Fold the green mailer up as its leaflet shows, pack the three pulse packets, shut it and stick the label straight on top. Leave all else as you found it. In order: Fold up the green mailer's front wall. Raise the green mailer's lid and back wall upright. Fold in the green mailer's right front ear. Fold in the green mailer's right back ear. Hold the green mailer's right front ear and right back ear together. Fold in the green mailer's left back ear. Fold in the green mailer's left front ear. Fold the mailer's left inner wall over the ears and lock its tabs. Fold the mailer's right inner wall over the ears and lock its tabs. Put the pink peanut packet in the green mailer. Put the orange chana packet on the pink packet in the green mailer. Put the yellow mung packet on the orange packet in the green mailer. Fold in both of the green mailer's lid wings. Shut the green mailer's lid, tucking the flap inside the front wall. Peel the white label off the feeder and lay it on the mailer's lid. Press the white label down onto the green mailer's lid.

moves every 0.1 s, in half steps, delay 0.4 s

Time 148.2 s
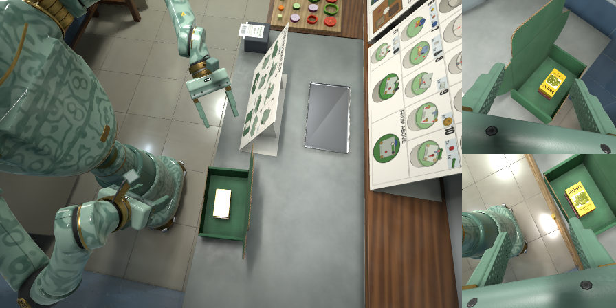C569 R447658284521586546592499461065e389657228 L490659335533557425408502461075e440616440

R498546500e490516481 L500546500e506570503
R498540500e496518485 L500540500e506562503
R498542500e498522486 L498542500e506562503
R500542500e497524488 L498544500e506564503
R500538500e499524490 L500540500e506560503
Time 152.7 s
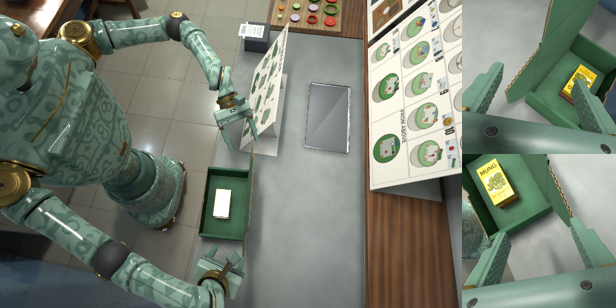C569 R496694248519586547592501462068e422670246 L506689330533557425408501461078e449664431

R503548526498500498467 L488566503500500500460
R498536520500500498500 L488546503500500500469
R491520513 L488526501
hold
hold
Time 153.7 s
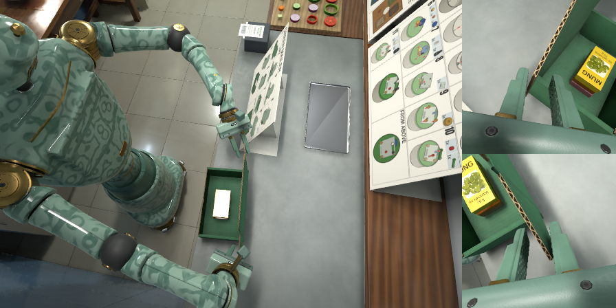C569 R500707252521586546592498461024e421677250 L505709330533557425408501461025e446674431

hold
hold
hold
hold
hold
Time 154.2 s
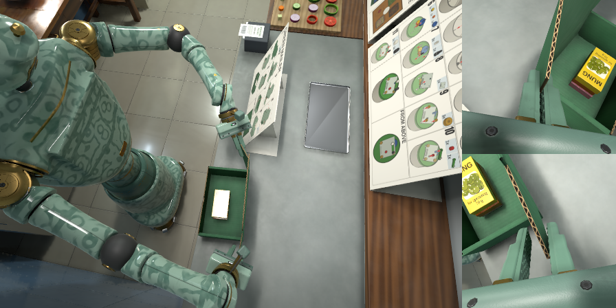C569 R499707253521586546592498461002e421678250 L505709329532556424408501461002e446675431

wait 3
R500498498
hold
hold
R494498501500516500500 L494502499502484500500
R489498505500532500500 L486502496502472498500
R485498506500538498500 L482502496500468498500
R485498506500538498500 L483502494500470500500
R485498508500538500500 L487500493500470500500
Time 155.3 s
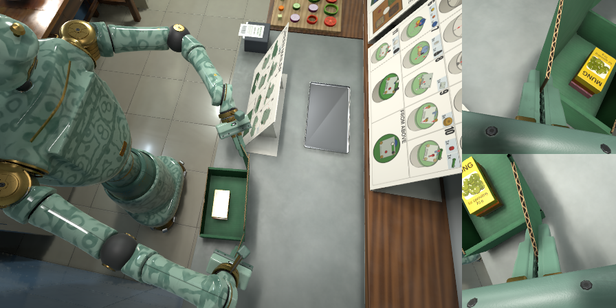C569 R499707253521586546592498461002e420679249 L505709329533556424408501460002e446675431

R487498509500538500500 L489500493500468500500
R487498511500536500500 L489500493500468500500
R487498511500536498500e477532504 L489500491500468500500e500524468
R489500511500536498500e481530508 L489500491500470500500
R491500513500536498500 L491500491500470500500
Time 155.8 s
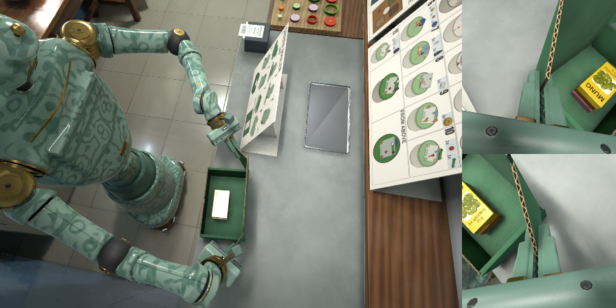C569 R496707255536586536573498432002e411693247 L501709328555555437424502435002e444682429

R493498513502536500500 L491500491498470500500
R493498513502536500500 L491500489498468500500
R493500513500536498500 L493500489498468500500
R494500515500538498500 L493500489498470500500
R494498515502536498500 L495500489498470500500
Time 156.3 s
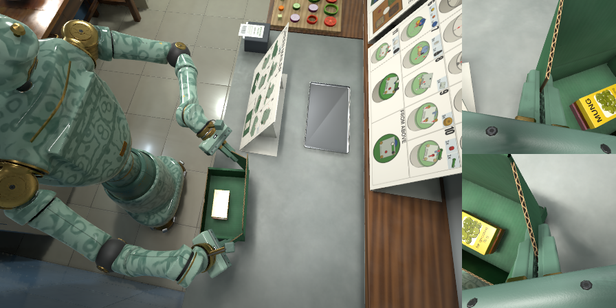C569 R493708258547585523547498412002e406700248 L499709325571554455446502416002e444689418

R496498516502536498500 L495500489498470500500e490516441
R496500516502536498500 L495500487498470498500e488514440
R496500514500536496500 L495500487498470498500e482514440
R493506513501530488500 L489504491495472487500e477520449
R487510513500524478500 L485510492494476479500
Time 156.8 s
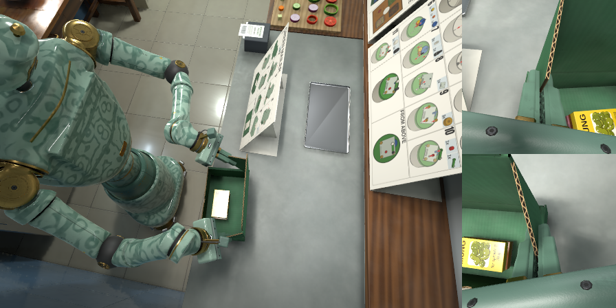C569 R492708262553584507514499401002e404704251 L497709322581553477472501404002e441695403

R483516510501520472500 L481514494493480471500
R481518508501516470500 L480516496493484469500
R481518504499506470500 L482516498496494467500
R480520500496498467500 L482518502498502468500
R480524498493492469500 L481520504500508466500e499508524
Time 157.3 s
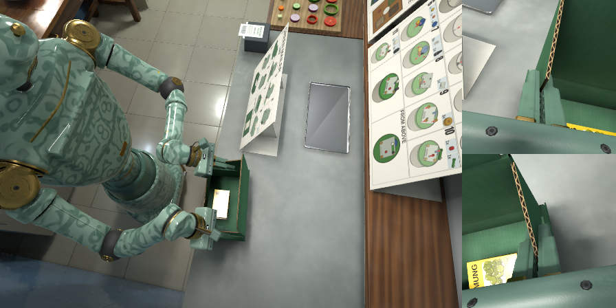C569 R490709265563577492486501401002e397711255 L495711320590543497498499400002e435701391

R482522498491488471500 L483520506501510468500
R488514499494492483500 L489512505502508480500
hold
hold
hold
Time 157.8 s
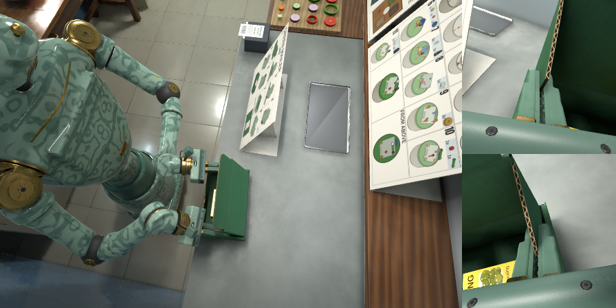C569 R486714265583554490486503401002e377718249 L491716320599514497498497400002e433704394

R500502500500500502520
hold
hold
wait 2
R500498500500500500500
R478484502
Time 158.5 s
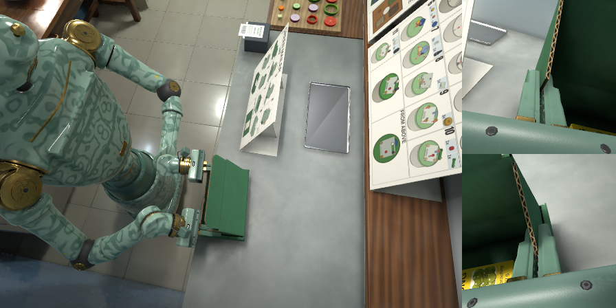C569 R485715265586550491488502401002e375718248 L490717320599509495495498400002e433704395

R443462504
R434444495
R459434473
R497428455500496500503
R528424449500488502500
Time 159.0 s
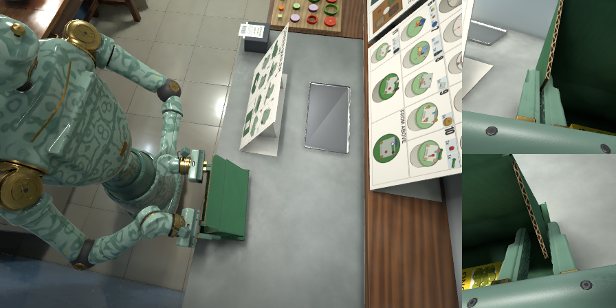C569 R481714265586550491488502401022e372718247 L490717320599509495495498400002e433704395

R553428454498474502506
R570432467498458502500
R566442481498450502509
R549452491498446502500e547442471
R530464501498444502509e540454484
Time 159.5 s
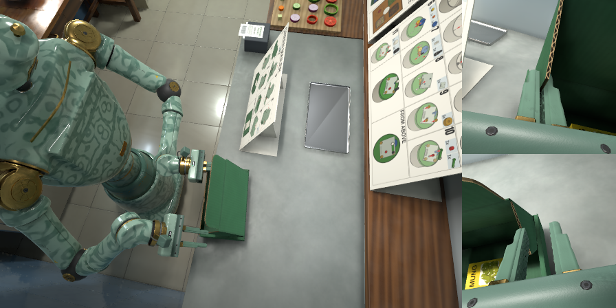C569 R478696257586551496495501400031e377708236 L490717320599509495495498400002e433704395

R517474506498442502500e539460492
R511482507498442502509
R509484509500442502500
R507482509500442502509
R505482507498444502500
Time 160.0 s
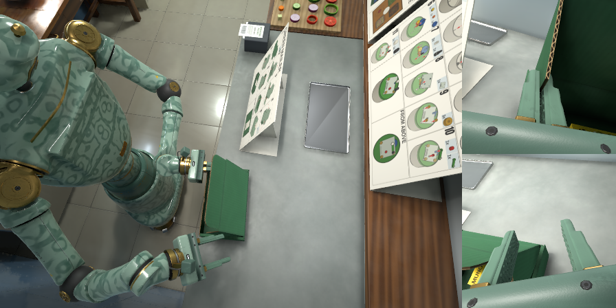C569 R492684254578553534541499409049e390693228 L490717320599509495495498400002e433704395

R505482507498444502510
R505484507498444502500
R504490523498448502503
R499500546496452504500
R496514572496460504500
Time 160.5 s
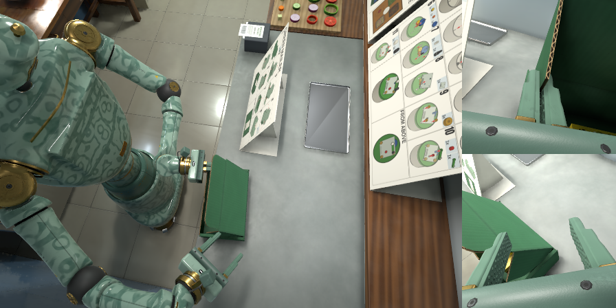C569 R494680255553555565578499438067e402683230 L490717320599509495495498400002e433704395

R494524594498464502500
R493524582498474502500
R495512542498488502500
hold
hold
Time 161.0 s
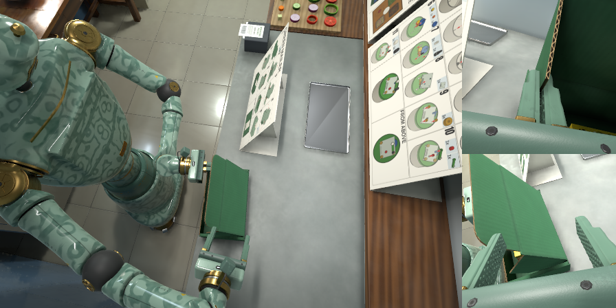C569 R494679267514557581599500483080e420668243 L490717320599509495495498400002e433704395

hold
R478514502
R457530503500500500496
R451544503
R457554503500498500487
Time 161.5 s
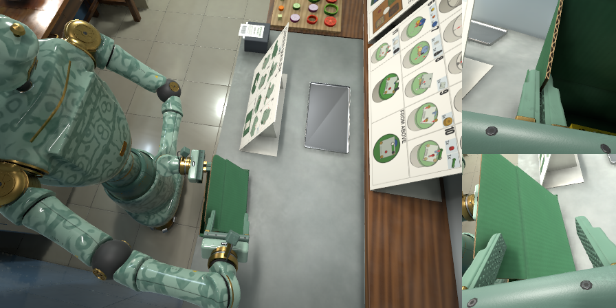C569 R494682275507558581600500491080e421669245 L490717320599509495495498400002e433704395

R470562503
R482568500498498500493
R500568498
R516562498
R514540500
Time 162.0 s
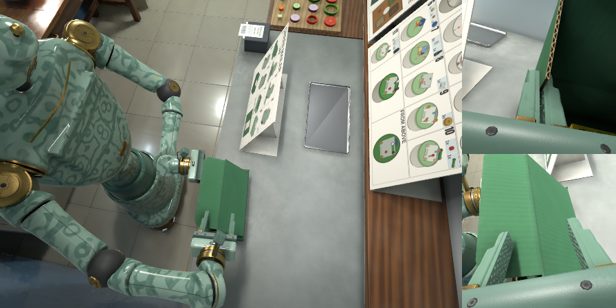C569 R485690276507557582600500491062e412683239 L490717320600507494495498400002e433704395

R506518501
hold
hold
L500498498500500498520
hold
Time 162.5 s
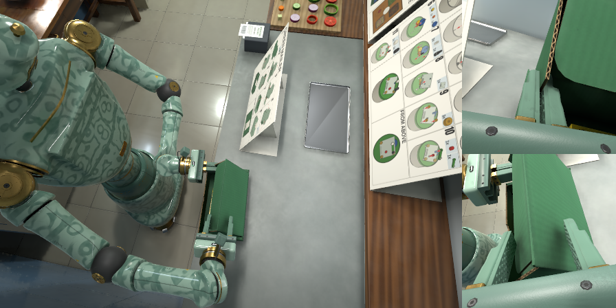C569 R486703276506557582600501492055e412686242 L490717321599509495495498400002e433704395

hold
hold
L494500503
L459496508
L428492518502500500500
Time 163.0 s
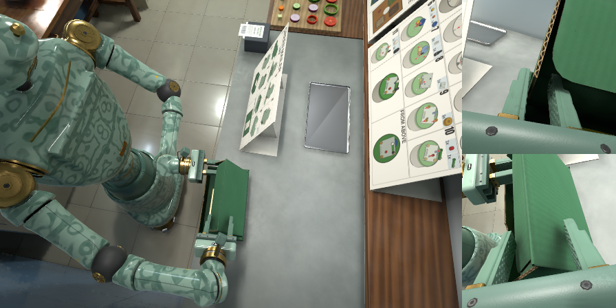C569 R486703276506557582600501492055e412686242 L490717320600508495495498400022e433704395

L433490545508500501500e481524544
R498504500498502498504e497512506 L462490572518502500500
R488516503499502494500e480530500 L490490593524502499500
R473532505499502490506 L503490605526502499500
R469544505498502484500 L506490609526502499500
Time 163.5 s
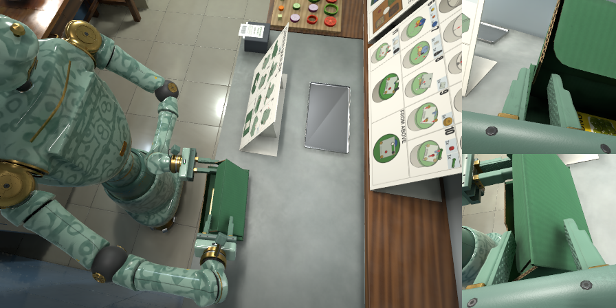C569 R486703276506557582600501492056e412686242 L479715325599509494494500400022e429709400

R474550503496500479503 L508488612526502499503e506460609
R480554502497500475500 L512490612528502499500e504448609
R486554500497500475508 L512490612528502499500e498442608
R492552501 L510490612528502499500e488438605
R498540502498500502503 L510490612528502499500e481430603
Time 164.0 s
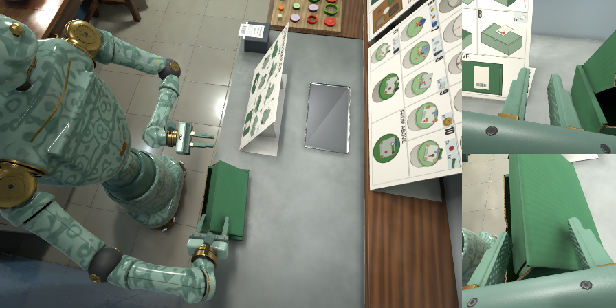C569 R480710277515557581599488491068e403697242 L478713351599510493491523403025e431703426

R498530502500500518500 L510490612526502499500e471424599
R496518502502500532510 L510490612526502501500e462422592
R490512501502500538500 L510490610528502501500e450424585
R484510500502502540506 L510490610528502499503e439426580
R482516500502502538500 L508490610526502499500e430430571
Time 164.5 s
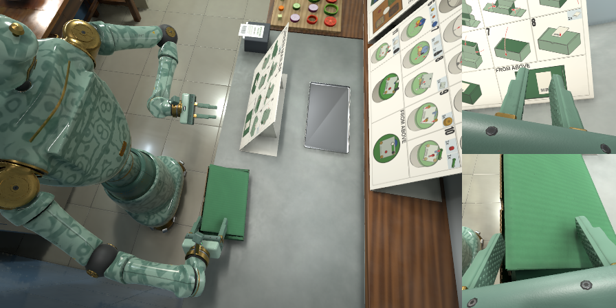C569 R478720277519556581598481491080e398704244 L480710381599511493488547412025e427686454

R484522500502500532500 L510494610526502501500e423438562
R492518499502500520500 L512496610528504501500e418442553
L514496610528504499500
R496514498497500508500 L514496608526504499500
L515496606526502501500
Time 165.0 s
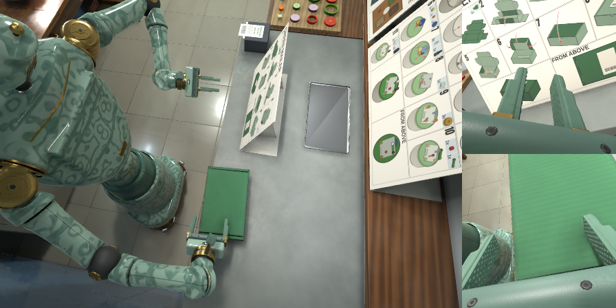C569 R475723277502557582599511490096e403698243 L483708410599513494487567427028e411667474

L515496606526502501500
L514496608528504499500
L514496608528504499500
L514494608526502501503
L514496608526502501500
